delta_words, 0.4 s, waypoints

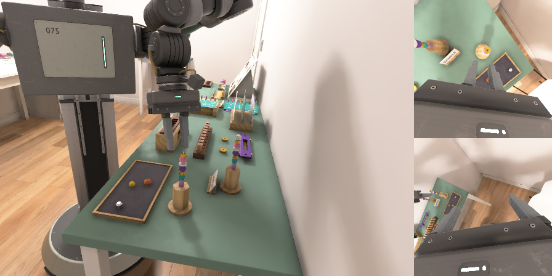R -610 66 422, 52 72 -46, -82 27 -50, 110. L -46 248 488, 15 95 -28, -88 0 -48, 24. Base. Camera 407, 4 42 91, 100 -9 0

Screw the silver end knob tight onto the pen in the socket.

R left 2 down 1 near 1 tipaway 0 L left 30 down 30 near 10 tipaway 3 ccw 43 tipleft 4 B501500501
